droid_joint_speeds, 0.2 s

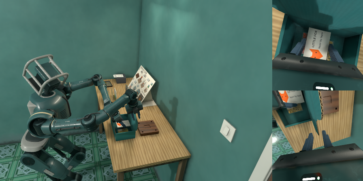R joints 103 16 -77 49 -93 96 -67, 636 -131 221, 23 12 -97, 96 17 24, 30. L joints 105 11 -111 91 -109 72 95, 554 20 59, 53 10 -84, 18 -98 0, 73. Torso joints 272. Base. Camera 477 -1218 1029, 12 87 -48, 99 -11 5

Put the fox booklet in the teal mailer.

[0.00, -0.01, 0.00, -0.01, 0.00, 0.00, 0.00, 0.73, -0.08, -0.05, -0.18, -0.02, -0.10, -0.16, 0.12, 0.42, -0.001, 0.000, 0.000, 0.00]
